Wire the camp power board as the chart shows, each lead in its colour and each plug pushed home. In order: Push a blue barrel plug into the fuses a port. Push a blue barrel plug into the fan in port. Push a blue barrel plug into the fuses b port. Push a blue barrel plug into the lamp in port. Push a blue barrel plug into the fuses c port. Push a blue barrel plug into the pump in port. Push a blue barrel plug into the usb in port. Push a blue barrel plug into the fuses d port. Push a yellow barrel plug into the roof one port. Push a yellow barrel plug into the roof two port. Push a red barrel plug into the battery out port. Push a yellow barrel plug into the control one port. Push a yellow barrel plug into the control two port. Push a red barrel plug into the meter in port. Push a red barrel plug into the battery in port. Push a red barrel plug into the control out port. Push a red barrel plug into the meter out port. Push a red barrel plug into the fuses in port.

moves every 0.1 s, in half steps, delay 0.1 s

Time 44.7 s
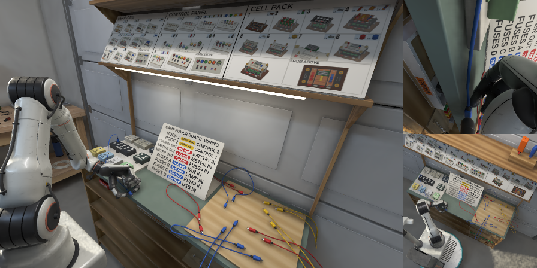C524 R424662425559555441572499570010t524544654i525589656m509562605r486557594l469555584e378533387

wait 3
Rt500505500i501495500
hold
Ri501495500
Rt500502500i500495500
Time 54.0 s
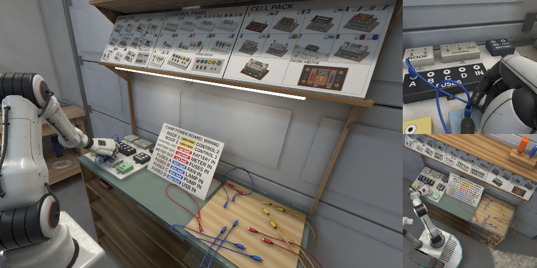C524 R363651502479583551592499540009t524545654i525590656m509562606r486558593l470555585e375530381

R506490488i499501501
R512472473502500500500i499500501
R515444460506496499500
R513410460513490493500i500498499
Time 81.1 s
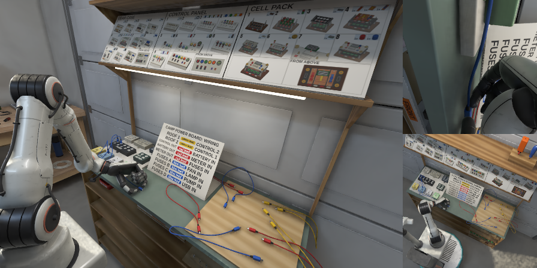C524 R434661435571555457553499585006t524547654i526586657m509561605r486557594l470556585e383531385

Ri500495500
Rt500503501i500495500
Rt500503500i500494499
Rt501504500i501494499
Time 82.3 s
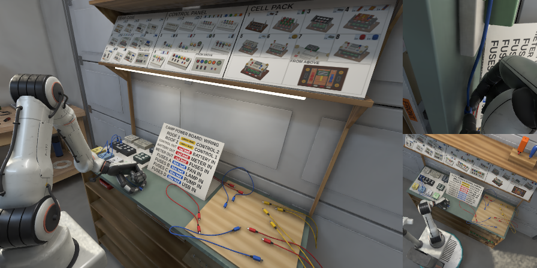C524 R434661435571555457553499585000t524552654i526580656m509562598r486557587l470557578e383531385

Rm500500496r500501496l500501497
R501494498500500502500t502512494i503487493m500500496r499501496l500501497
R501474498505500503500t502513494m500501496l500501497
R501450498513500503500t502510495i502489494r499502498l500501498
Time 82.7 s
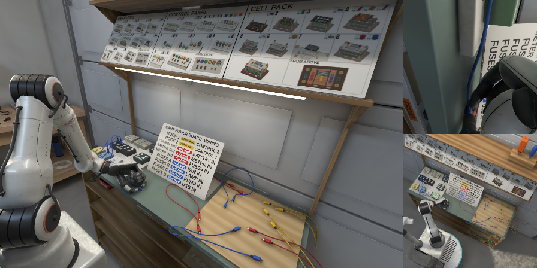C524 R434661435571556457553499585000t524552654i526580656m509562593r486558582l469558574e383531384

R501428496521504503500t501506498i500493497m500502497r500502498l500501498
R501416496528508506500t501505498i500494497
R496410501537510510500t501507497i501493496m500501499r500502499
R487414507544512514500t502509496i502491495
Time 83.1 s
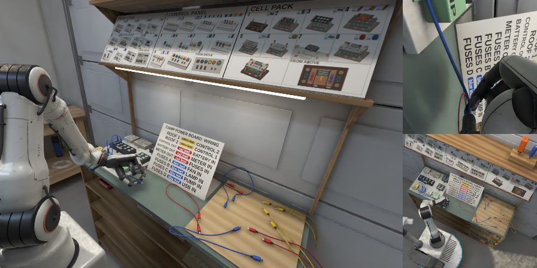C524 R434648435568564464555488583000t524552654i526580656m509564589r486560579l469560572e386522369

R468424522545512516500t502510495i502490494l501500501
R449438538543510517500t502512494i502488493
R434458552539508518500t502513494i502487493
R425474558536506521500
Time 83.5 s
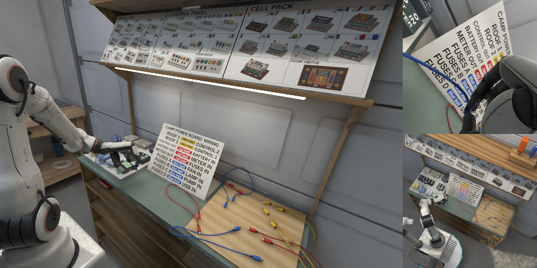C524 R426632441556581485563469571000t524552654i526580656m509564589r486561579l469560572e389517350

R422482561532506521500
R420484562532508521500
R420484564532508523500
R424486561530508524500
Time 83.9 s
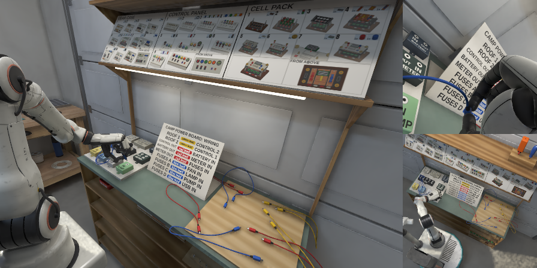C524 R408627455543590504572463558000t524552654i526580656m509564589r486561580l469560572e387517351

R422486563531510526500
R422486561529510526500
R422484561529512526500
R422486561529512526500
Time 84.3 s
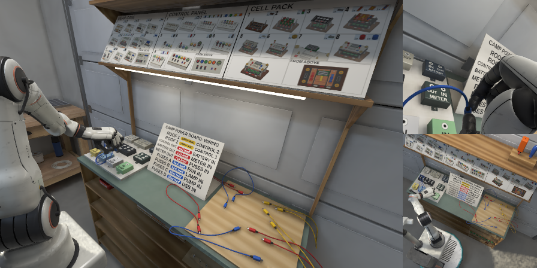C524 R389625470527594522583466544000t524552654i526580656m509564589r486561580l469560572e383519357

R422488563527512529500
R424486561527512529500
R424486561527512529500
R422488561525514529500
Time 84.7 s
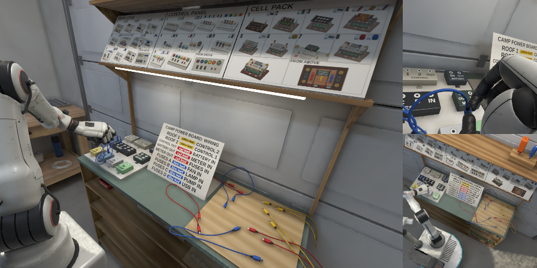C524 R371622484511591539593476529000t524552654i526580656m509564589r486561580l469560572e377522365

R422490561525514529500
R424498561523514528500
R431526555518514525500
R441554547513514522500
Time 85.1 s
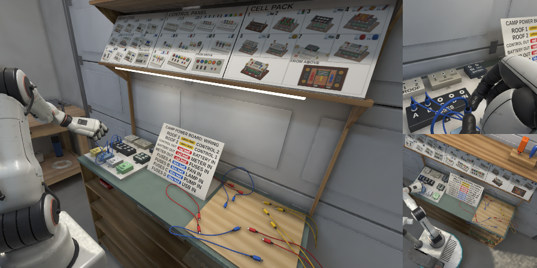C524 R353620499498584555599493514000t524552654i526580656m509564589r486561580l469560572e370528374

R465576527505508511500
R486582511497504503500
R499572502494500499500
R502552500495498497500
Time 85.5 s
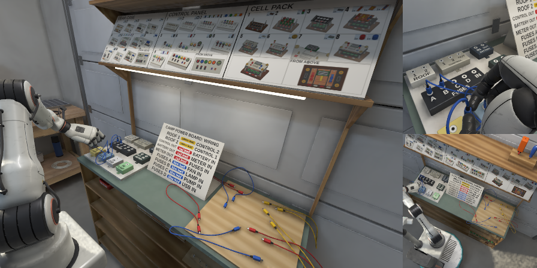C524 R343634506496582558600501506000t524552654i526580656m509564589r486561580l469560572e362537385

R503524497t502515493i503485492
Rt502512495i503487494
Rt501510496i502489495
Rt501507498i501493497r499501499l500500499
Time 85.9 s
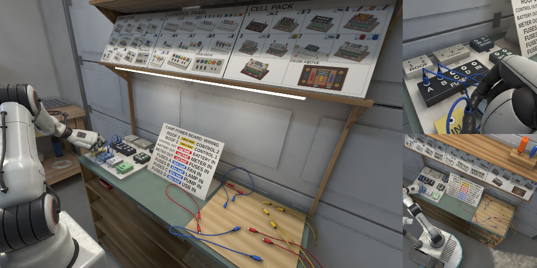C524 R343642506496583556600500507000t524552654i526579657m509564589r486561580l469560572e360540387

Ri500493496
Rt501507497r500500499
R500500510i501492496l501500500
R500502527500502502500
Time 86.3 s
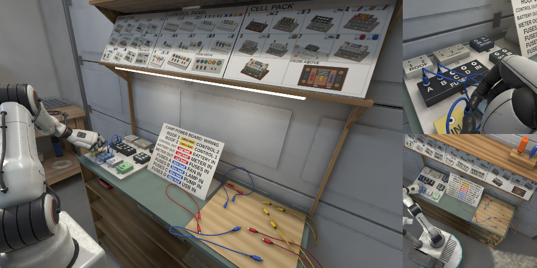C524 R343642506496583556600500507000t524552654i526579657m509564589r485562579l468560571e360540387

R500510537
R500514537t502509497i502491496
R500518525t502510496i502490495
R500520510500500498500t502512495i502488494
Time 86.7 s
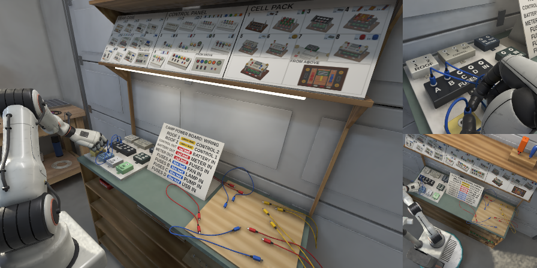C524 R343644513496583555600501506000t524552654i526579657m509564589r486561579l469560571e359545393

R500518502t502514494i502486493
R502516500t502509496i502491495
R501512498t502508497i502492496
R502514500t502509496i502491495
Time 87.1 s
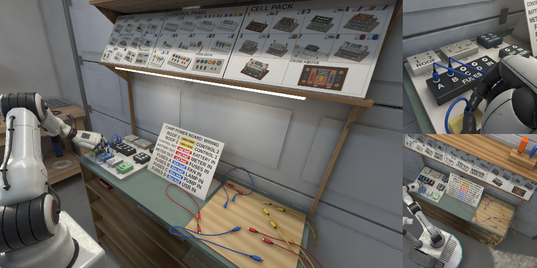C524 R343648515497583555600500505000t524552654i526579657m509564589r486561579l469560571e358548395

R500514500t502510496i502489495
Rt502512495i502488494
Rt501514494i502486493
Rt502515493i503485492
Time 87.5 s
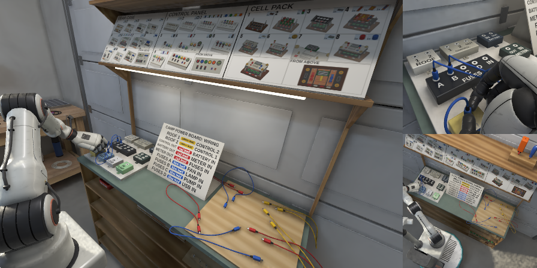C524 R343649515497583556600500505000t525552654i527579657m509564589r486561579l469560571e357549395

Rt502517492i503483491
hold
Ri499484491
hold
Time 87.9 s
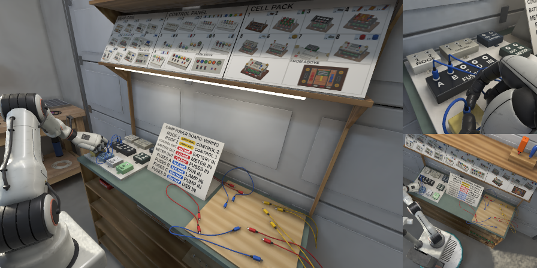C524 R343649515497583555600500506000t525552654i531578656m509564589r486561579l469560571e357549395

hold
R504514499
R504522499
R504526499
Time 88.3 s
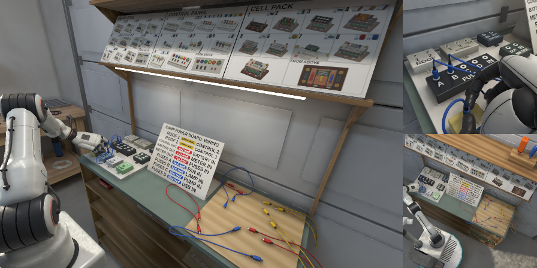C524 R343650515497583556600500506000t525552654i532578656m509564589r486561579l469560571e357549396

R504526499
hold
hold
R504506499
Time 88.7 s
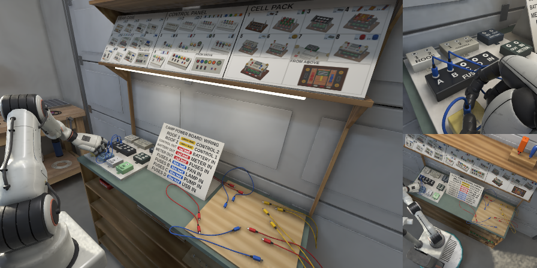C524 R343651515497583556600500506000t524552653i532578656m509564589r486561579l469560571e357550396

R504500499
R502498500
hold
hold
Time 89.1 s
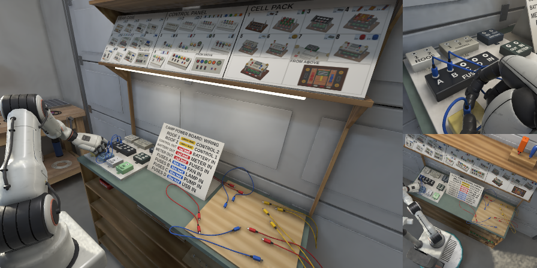C524 R343651515497583555600500505000t523552654i532578656m509564589r486561579l469560571e357549396

Rt503515493i497486492m500500502r500500501l501499502
Rt502507497i495495496m500499507r500500504
Rt501499500i494504499m500499508r500497511l502496508
Rt502496501i496507500m500498512r500496512l501497511
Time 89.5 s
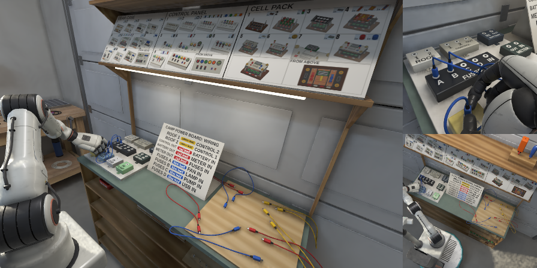C524 R343651516497583555600500506000t523552654i528579656m509563593r486561582l469559573e357549396

Rt502495501i498506501m500499511r500497510
Rt501495501i498505501m500498506r500498507l500500505
Ri500501500m500500503r500500505
Ri500499500r499501504
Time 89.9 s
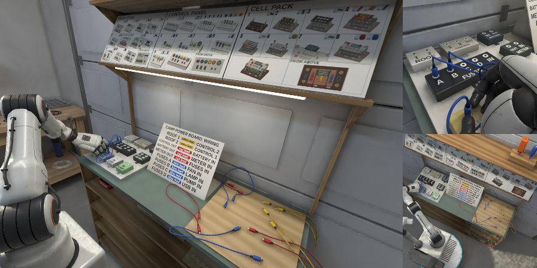C524 R343651515497583555600500505004t524548654i525587657m509561605r486556594l470556584e357550396

hold
hold
R502482501r500501501
R503454505r500501500
R503446505r500501499
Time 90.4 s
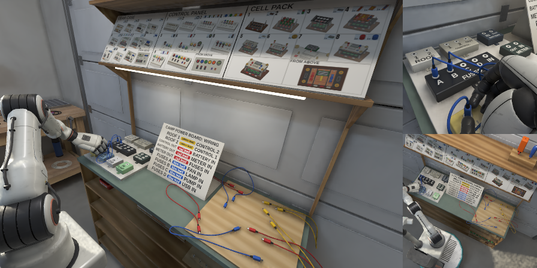C524 R343650516497583555600500505005t524547654i525586657m509561605r485557597l470556585e357549396

R502470501t500501500r500500498
Rr500500498
hold
Rt500501500i500499499
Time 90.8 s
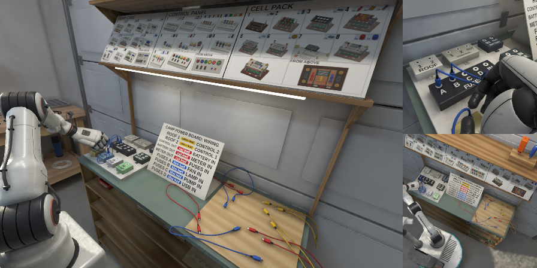C524 R343644517497583555600500506005t525547655i525586657m509561605r485557595l470556585e359547395

Rr500500499
hold
R499496496
hold
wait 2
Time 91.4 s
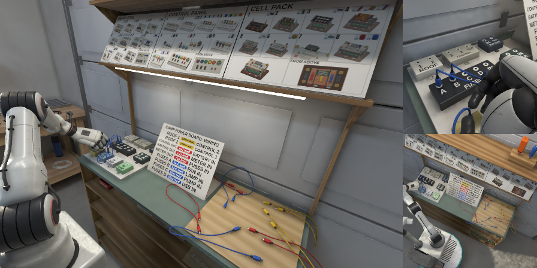C524 R343643516497583555600500506004t525548655i525585656m509561605r486557594l470556585e358547394

Rt500505500i501496501
hold
Ri501495500
Rt500503500i500494500
Rt500503500i500495500
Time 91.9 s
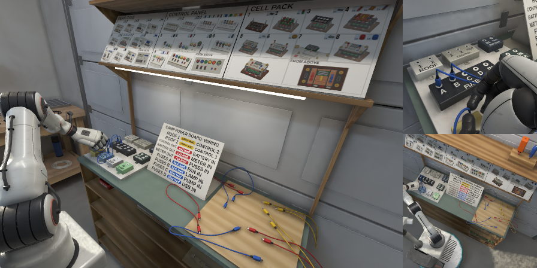C524 R343643516497583555600500506000t525552655i526581657m509561605r486557594l470556585e358547394

Rt499503500i500495500
Rt500504500i501494499
Rt500500499
Rt500503498i501496498
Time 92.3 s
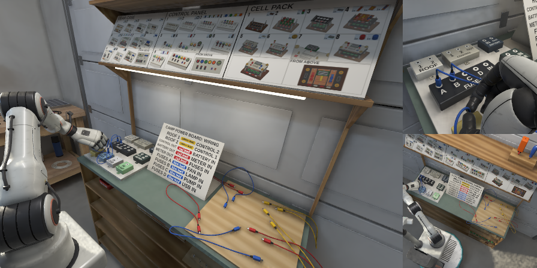C524 R343643516497583555600500506000t525554656i526577658m509561605r486557594l470556585e358547394

Rt500508496i501492495m500501497r500501496l500500497
Rt501514494i502488493m500499495r500500496l501500496
Rt502515493i503487492m500500495r500500496l501501496
Rm500500495r500500496l501501496
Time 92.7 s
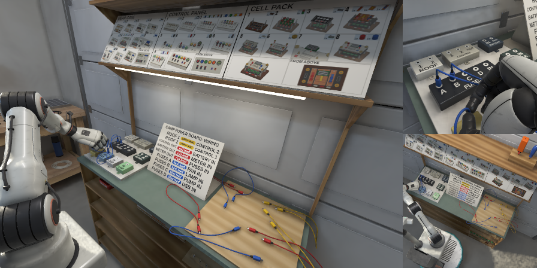C524 R343643516497583555600500506000t525553655i526576658m509562603r486557591l470556582e359547394

Rm500500495r500500496
Rt501514493m500500496r500501496l500501497
Rt500510495i498491495m500500496r500501496l500501497
Rt500508496i497493496m500500496r500501496l500501497
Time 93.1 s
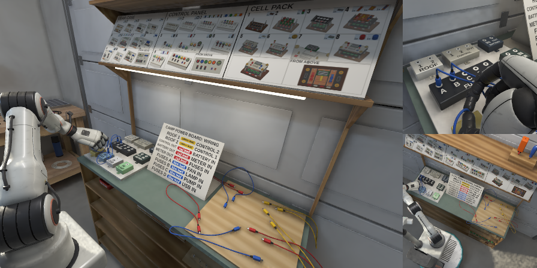C524 R343643516497583555600500506000t526555655i531574657m509561596r486557587l470557578e358547394

R503506497m500500496r500501496l500501497
R503522495t501509496i500491495m500501496r500501496l500501497
R501532496t502511495i502490494r500501497
R501536496t501512494i502490494m500502498r499502498
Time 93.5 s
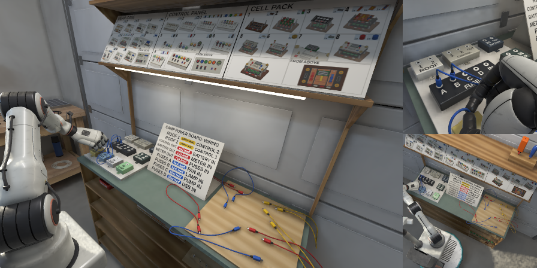C524 R343644517497583556600500506000t524555655i527574657m509562591r486559581l469559574e358547395

R503536493t501513495i502489495
Rt501513495i502489495r499502499
R503524493
R503510493
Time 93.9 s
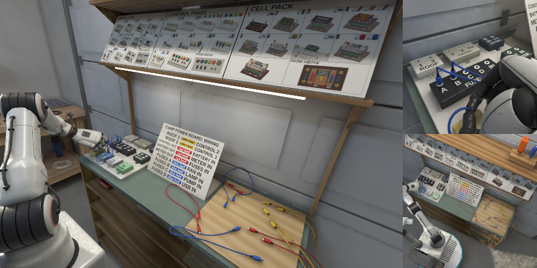C524 R343645517497583556600500506000t526555653i528573654m509564589r485560580l469559573e358548395

R503504493
R503506495
hold
hold
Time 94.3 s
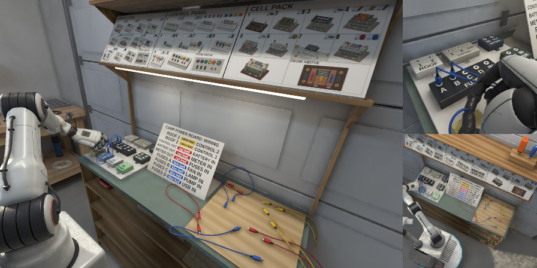C524 R343645517497583555600500506000t526556654i529573655m509564589r485561579l469559572e358548395

R503502495t500511495i500491495m500500501r500500501l500500501
R503498495t499502498i499499498m500499507r501497504l501498505
Rt498493501i498510500m499498512r500497509l502497510
R503498493t498489502i498515501m499501511r500498507l501498506
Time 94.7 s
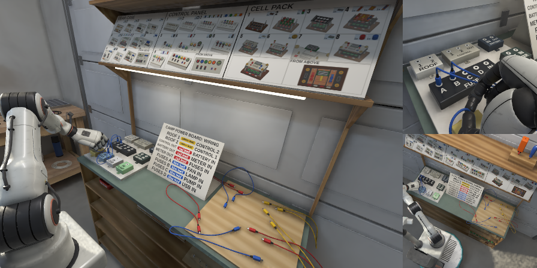C524 R343644517497583555600500506000t526555654i528575655m509563594r486559583l469558576e358547395

Rt499489502i497515501m500500509
R500494492t500494500i498507501r500500503l500500503
R501484477500498498500t500499499i499501500m500499502l500500502
R502466463500496498500m500499501r500500503l500500502
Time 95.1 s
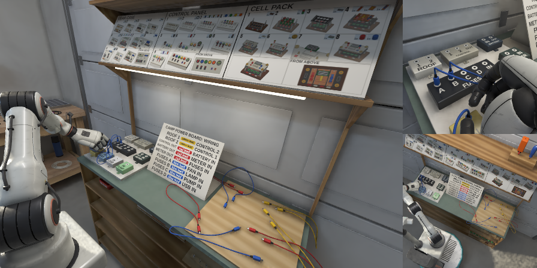C524 R343644515497583555600500506011t524544655i525590656m509562605r486558590l469556582e359547394

R503436458504494499500r500500503l501500502
R505414460507490496500
R513406460510484490500r500500502l501499501
R527414459512480483500
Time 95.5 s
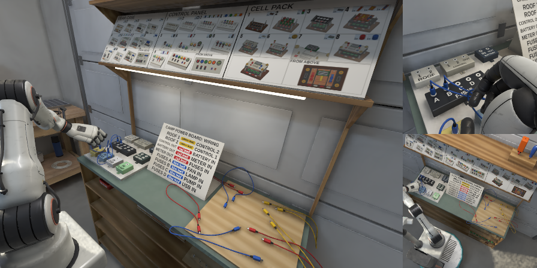C524 R344629507495581558599497513009t524545654i525589656m509561605r486558593l470556584e363536384

R547438454510480479500
R560468447507482476500
R569490445502482475500
R575502444500482473500
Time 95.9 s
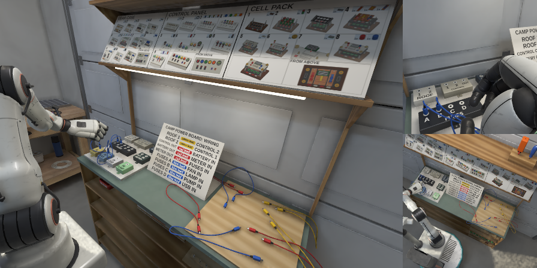C524 R355618497499577563594479527009t524545654i525589656m509561605r486557594l470555585e371525370

R577508443500482473500
R577508441500482475500
R576506439499484478500
R579506441497486480500
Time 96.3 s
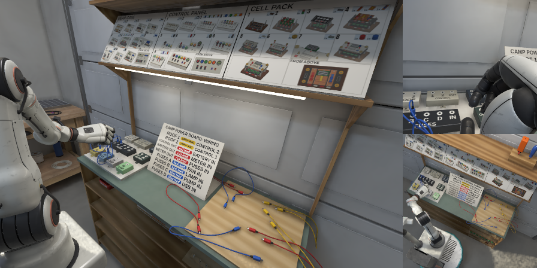C524 R372619485504577564583462540009t524545654i525589656m509561605r486557594l470555585e380520358

R579508441497486480500
R578508445498488482500
R582508463498490484500
R587508484498494484500
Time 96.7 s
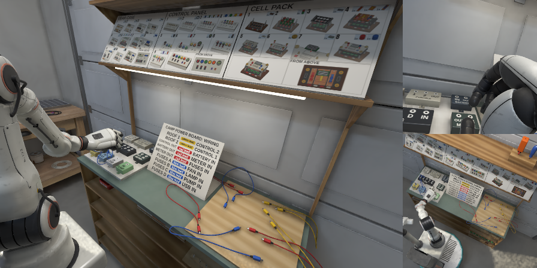C524 R390621473508577563572452550009t524545654i525589656m509561605r486557594l470555585e388517346

R592508499498498484500
R594508509497500486500
R596508508497502486500
R599506504497502486500
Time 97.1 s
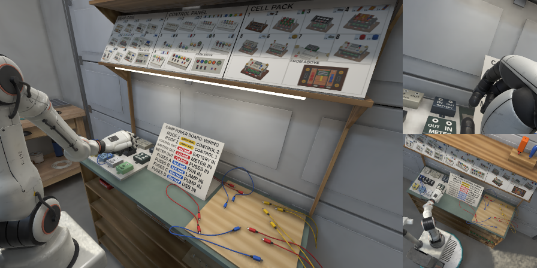C524 R410623474515577562565445553009t524545654i525589656m509561605r486557594l470555585e391516345

R601504495497502488500
R604504486495502489500
R604504478495504487500
R601504475495506489500
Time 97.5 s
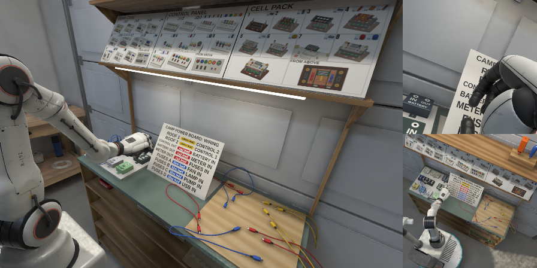C524 R433625472522578558559442556009t524545654i525589656m509561605r486557594l470555585e393517347

R592506471496506491500
R578504472494504491500
R549500480
hold
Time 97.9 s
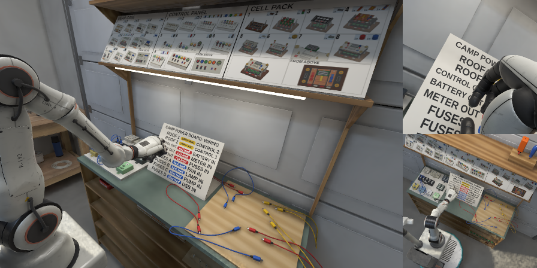C524 R451627466528579554556441557009t524545654i525589656m509561605r486557594l470555585e396517348

hold
hold
hold
hold
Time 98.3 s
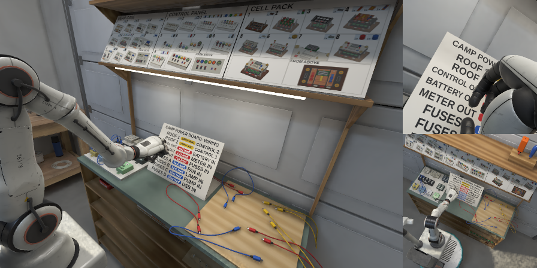C524 R452626466529579554557440557009t524545654i525589656m509561605r486557594l470555585e396517347

R502500500
hold
hold
R500498500
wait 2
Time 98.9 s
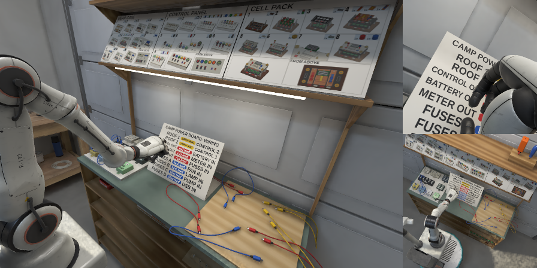C524 R452626467529579554557440557009t524545654i525589656m509561605r486557594l470555585e397517348

R534502480497502497500
R569504461494502493500
R585504450492502494500
R585504443490504492500
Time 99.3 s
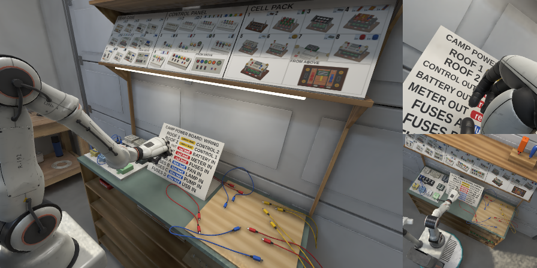C524 R460627463531579552556440558009t524545654i525589656m509561605r486557594l470555585e398517348

R584504435490504492500
R581504432488506493500
R576506427488506493500
R571504426488504491500
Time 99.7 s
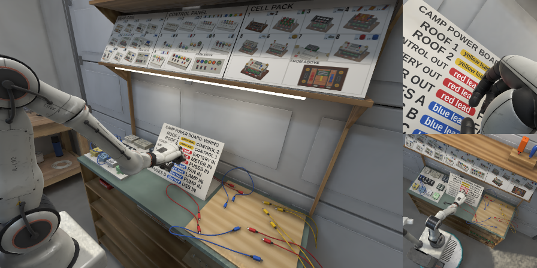C524 R479628449536581545554442561009t524545654i525589656m509561605r486557594l470555585e400517345

R566506421486504493500
R561506418484506493500
R556504415484506493500
R552504414484504493500
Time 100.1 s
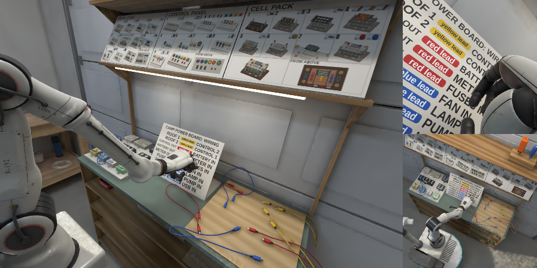C524 R494630432542583536552445566009t524545654i525589656m509561605r486557594l470555585e400516342

R547504411482504494500
R541506410480504494500
R535506412480502494500
R530506409478502495500
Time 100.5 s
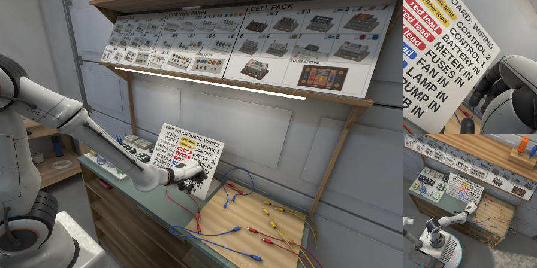C524 R505631412547585525551451571009t524545654i525589656m509561605r486557594l470555585e399516339

R524506408476502495500
R521506413476500495500
R527506420475498498500
R539506427475498498500
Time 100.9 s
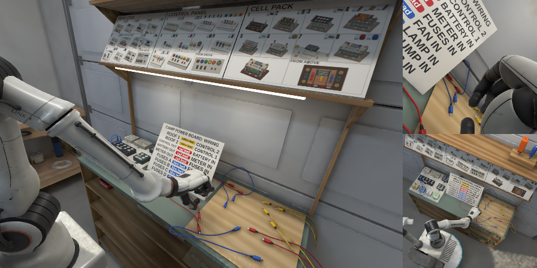C524 R511633392550586511549461578009t524545654i525589656m509561605r486557594l470555585e397516337

R555508438474496496500
R567508445472494496500
R574508448472492496500
R574506448472492496500
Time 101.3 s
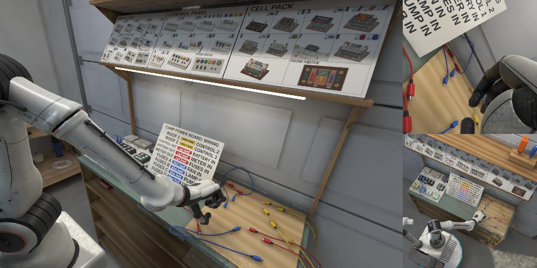C524 R523635377553585497545476586009t524545654i525589656m509561605r486557594l470555585e403517337

R571506451474492496500
R565506454476490493500
R556504458478492495500
R544502467483494496500
